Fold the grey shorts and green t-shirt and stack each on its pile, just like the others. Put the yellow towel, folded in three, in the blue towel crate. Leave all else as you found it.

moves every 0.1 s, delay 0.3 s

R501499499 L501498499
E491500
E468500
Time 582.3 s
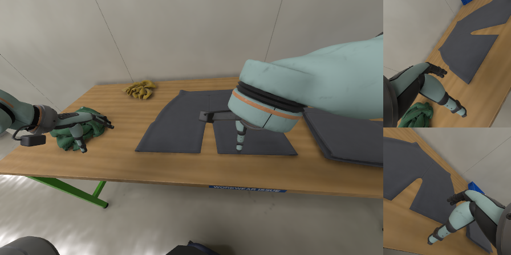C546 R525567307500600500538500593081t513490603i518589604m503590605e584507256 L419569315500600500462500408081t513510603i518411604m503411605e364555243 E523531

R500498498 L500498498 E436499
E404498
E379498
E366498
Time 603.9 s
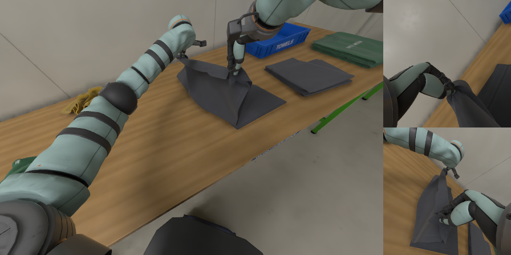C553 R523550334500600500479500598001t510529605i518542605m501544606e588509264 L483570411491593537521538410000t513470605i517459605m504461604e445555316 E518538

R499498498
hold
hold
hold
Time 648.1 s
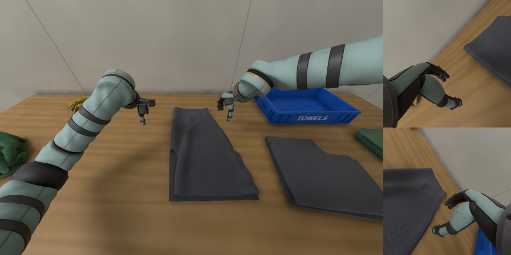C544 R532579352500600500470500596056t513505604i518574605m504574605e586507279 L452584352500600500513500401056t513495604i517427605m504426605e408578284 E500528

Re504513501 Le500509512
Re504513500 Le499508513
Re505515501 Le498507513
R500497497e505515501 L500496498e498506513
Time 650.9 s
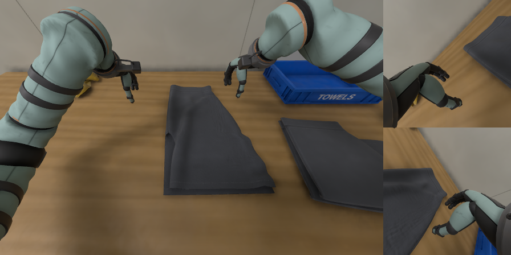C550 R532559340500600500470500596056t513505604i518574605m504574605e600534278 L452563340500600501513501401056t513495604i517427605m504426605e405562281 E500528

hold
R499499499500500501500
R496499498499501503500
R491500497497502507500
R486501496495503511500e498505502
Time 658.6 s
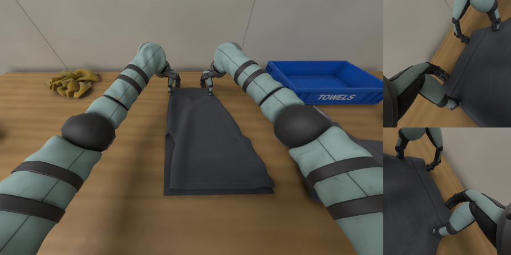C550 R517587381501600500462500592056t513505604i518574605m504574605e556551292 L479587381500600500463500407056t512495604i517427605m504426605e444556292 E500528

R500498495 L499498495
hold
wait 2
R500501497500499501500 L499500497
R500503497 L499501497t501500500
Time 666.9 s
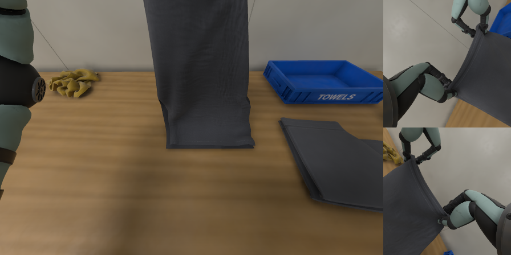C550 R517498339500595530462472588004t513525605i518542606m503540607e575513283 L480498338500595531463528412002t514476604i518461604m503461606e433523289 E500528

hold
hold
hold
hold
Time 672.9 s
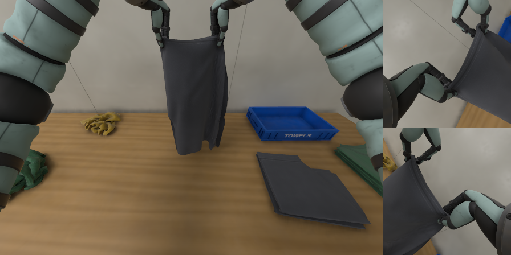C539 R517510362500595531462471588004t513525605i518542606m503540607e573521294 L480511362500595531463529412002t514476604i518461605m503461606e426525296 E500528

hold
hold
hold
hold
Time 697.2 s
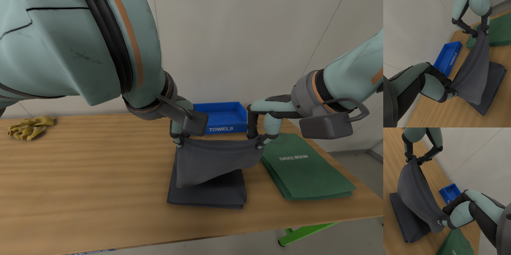C539 R532547299500600500464500593004t513524605i518540605m503539606e612524272 L495547299499600500461499408002t514476604i518461604m503462606e414521291 E500528

R502494498 L502495498
hold
hold
hold
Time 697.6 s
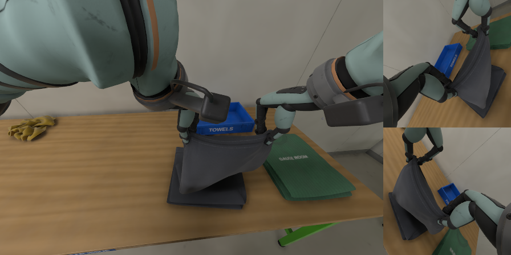C539 R535544299500600500464500593004t513524605i518540605m503539606e614523269 L498544300499600500461500408002t514476604i518461604m503462606e418518291 E500528

hold
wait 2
R497501499 L497501499
R494505500 L494505500
R491508500 L491508501
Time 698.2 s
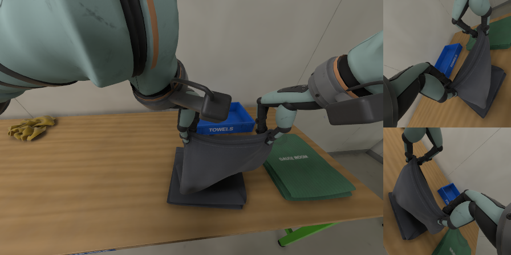C539 R535544299500600500464500593004t513524605i518540605m503539606e614523268 L498544299500600500461500408002t514476604i518461604m503462606e418518291 E500528

R489509500e494506512 L489510501
R489510501e494508513 L488511500
R489511501 L488511500
R488511500 L489511500
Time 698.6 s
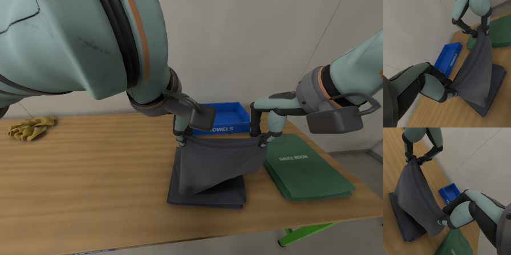C539 R533547299500600500464500593004t513524605i518540605m503539606e613524271 L496547300500600500461500408002t514476604i518461604m503462606e416520291 E500528

R488511500 L488511500
R489512500 L488512500
R489512500 L488511501
R489511500 L489511500
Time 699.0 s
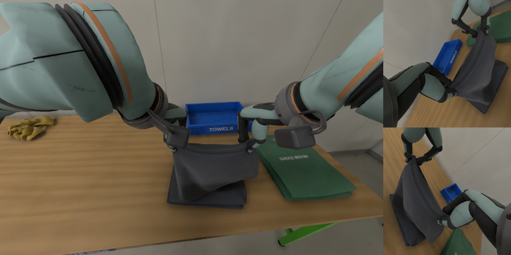C539 R528553300500600500464500593004t513524605i518540605m503539606e609525275 L491553300500600500461500408002t514476604i518461604m503462606e410524290 E500528

R489510500 L490510500
R491508500 L492508500e491514500
R494506500 L494505500
R497502499 L496502499
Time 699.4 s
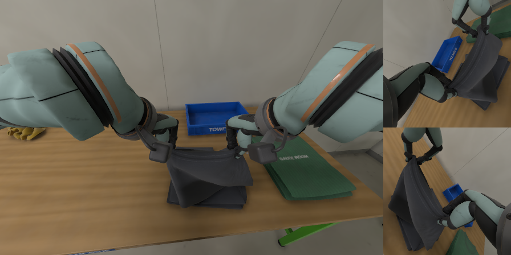C539 R523559301500600500464500593004t513524605i518540605m503539606e606527280 L486559301500600500461500408002t514476604i518461604m503462606e405529289 E500528

hold
hold
hold
L500499499
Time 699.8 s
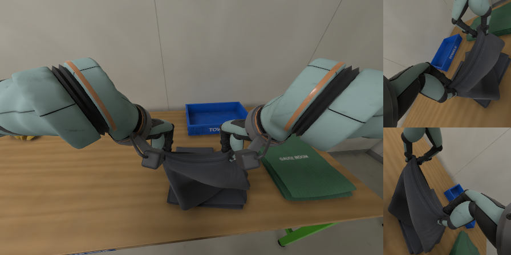C539 R521561301500600500464500593004t513524605i518540605m503539606e603529283 L484561301500600500461500408002t514476604i518461604m503462606e402533289 E500528

hold
R500499500
hold
hold
hold
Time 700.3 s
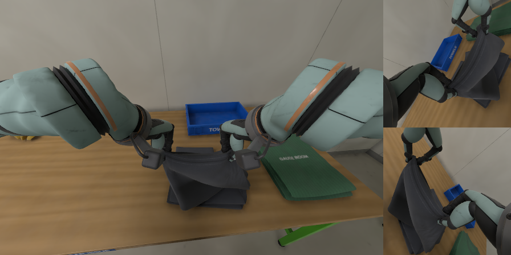C539 R521561301500600500464500593004t513524605i518540605m503539606e603529283 L484561302500600500461500408002t514476604i518461604m503462606e402533289 E500528

hold
R501495501501500501500 L500494501501500500500
R501492504 L501490504
R501490505502500501500 L501488505502500501500
R502488506502500501500 L501488506503500501500
R502487506502500501500 L502486507503500501500
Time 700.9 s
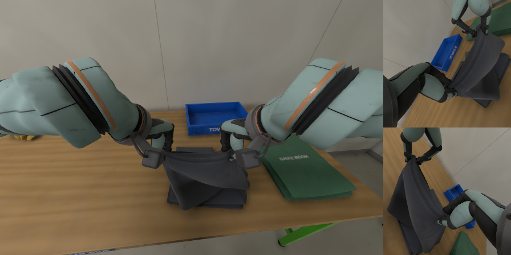C539 R521561302500600501464499593004t513524605i518540605m503539606e604529283 L484561302500600500461500408002t514476604i518461604m503462606e402533289 E500528

R502487507503500502500 L502484508503500502500
R503486509504500502500 L502483509503500502500
R503485510503500502500 L503482509503500502500
R503483510503500502500e500504501 L503481510504500502500
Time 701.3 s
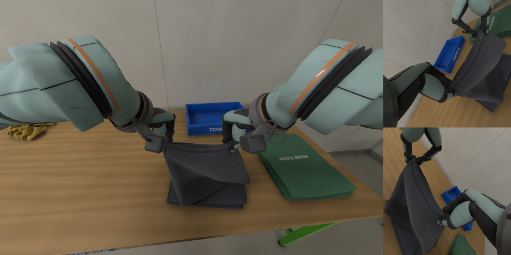C539 R522556305498600503464496593004t513524605i518540605m503539606e604528282 L485556305498600504461503408002t514476604i518461604m503462606e404530289 E500528

R504482511504500502500 L504480511504500502500
R504482512504501502500 L504479512504500502500e511496504
R505483512504501502500 L504479512504500502500e512498505
R505482512505500502500 L505479512504500502500
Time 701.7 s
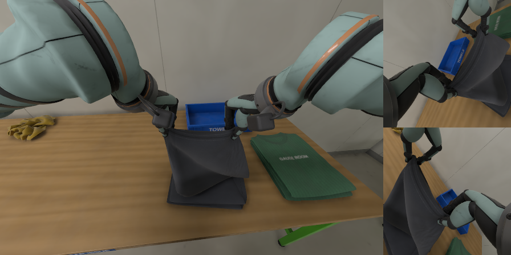C539 R523550310495600508464490593004t513524605i518540605m503539606e605529281 L486548310495600509461506408002t514476604i518461604m503462606e407526289 E500528

R505482512505500502500 L505479512505501502500
R505483511504500502500 L505479512505500502500
R505482512504500503500 L505479511504500502500
R505482512504501503500 L505480512504500502500
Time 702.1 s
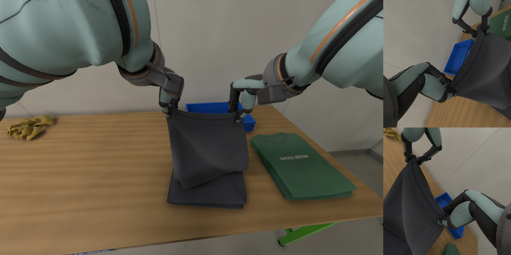C539 R525542316492599514465483592004t513524605i518541605m503540606e606529280 L488539316492599514461510408002t514476604i518461604m503462606e412523290 E500528

R506483512504501502500 L506479512505501502500
R506482512504500502500i497479488 L506478512505501502500
R506481511504500503500 L506477511504500502500
R507480511505501503500 L507477511504500502500
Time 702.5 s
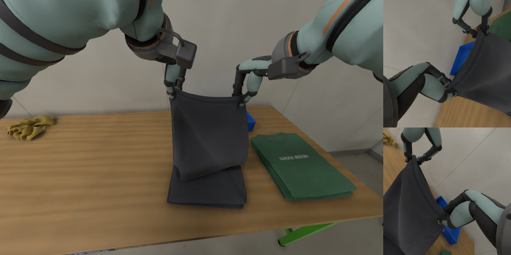C539 R527535322488597520466477591004t513524605i518541605m503540606e607530280 L490531323488597520460514409002t514476604i518461604m503462606e417520291 E500528

R508481511505501502500 L508476510504501503500
R508481511504501502500 L508477511504501503500e521498504
R508481511504501503500 L509478511504501502500
R508483512504501503500 L508479512505501502500
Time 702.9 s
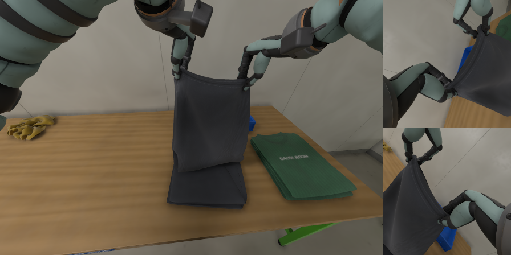C539 R530527328484595526468470590004t513524605i518541605m503540606e607530279 L494521329485596526459518411002t514476604i518461605m503462606e424516291 E500528

R508484512504501502500 L508480512505500502500
R508486513504501502500 L508483513504500502500
R508488514504501502500 L508486513504501502500
R508491514504501502500 L508489514505501502500
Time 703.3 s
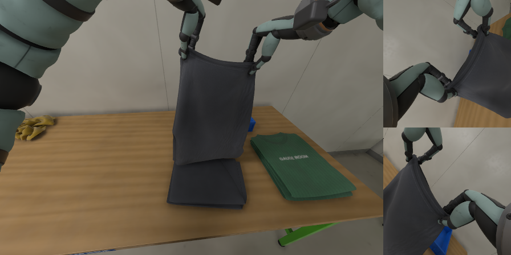C539 R534520335481593531470464588004t513525605i518541605m503540606e607530280 L498512335482593531457521412002t514476604i518461605m503462606e433514292 E500528

R507492515504501502500 L507491515505501502500
R506494516504501501500 L506494515504501501500
R506495516504501500500 L505495516504501500500
R505495515504501500500 L504496515504501500500
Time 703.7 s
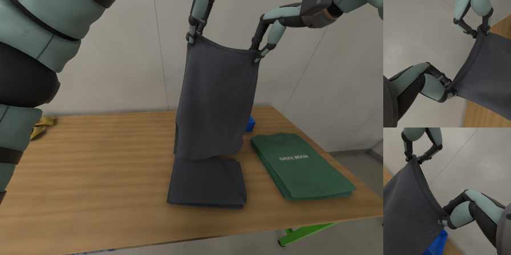C539 R538516342478591536472459587004t513525605i518541605m503540606e607531280 L502506342479591536455524414002t514476604i518461605m503461606e441513292 E500528

R504496514504501500500 L503496514504501500500
R503497513 L503497513
R503497512502500500500 L503497512503500499500
R503497510503500500500e494507507 L503498510
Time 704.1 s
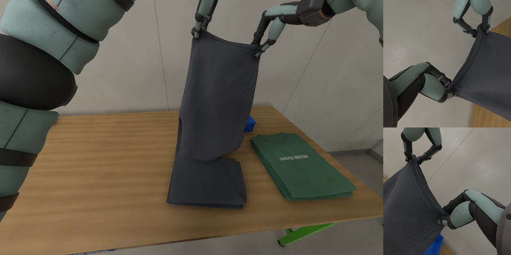C539 R541514349478588541474454585004t513525605i518542605m503540606e605533282 L505504350478589541454528416002t514476604i518461605m503461606e446514293 E500528

R502498508 L501498508502501500500
R501498504502501500500 L500498504
L499498499501500500500
hold
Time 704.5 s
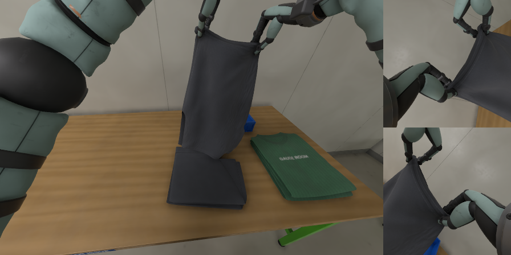C539 R543513356478587544474451583004t513525605i518542605m503540606e604536284 L507504356479587544454531417002t514476604i518461605m503461606e450515293 E500528

hold
hold
hold
hold
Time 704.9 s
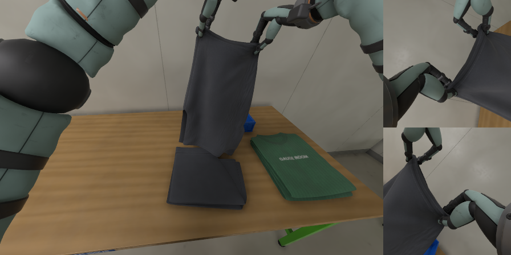C539 R544514357478586546475450583004t513525605i518542605m503540606e603536285 L507504358479587545453532418002t514476604i518461605m503461606e450515293 E500528

hold
L498498498
R498497497
hold
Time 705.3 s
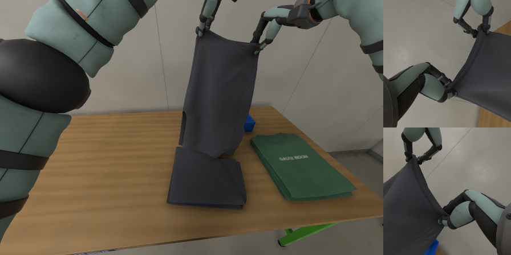C539 R544514357478586546475450583004t513525605i518542605m503540606e603536285 L507504358479587545453532418002t514476604i518461605m503461606e450515293 E500528

R498497498
hold
hold
hold
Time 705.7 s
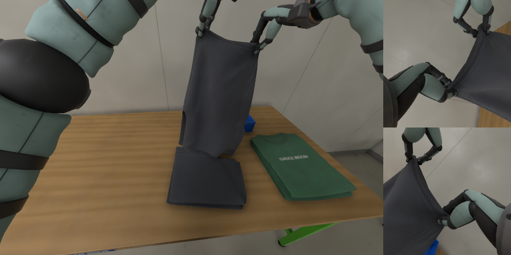C539 R544513357478586546475450583004t513525605i518542605m503540606e603536285 L507504358479587545453532418002t514476604i518461605m503461606e450515293 E500528

hold
hold
hold
hold
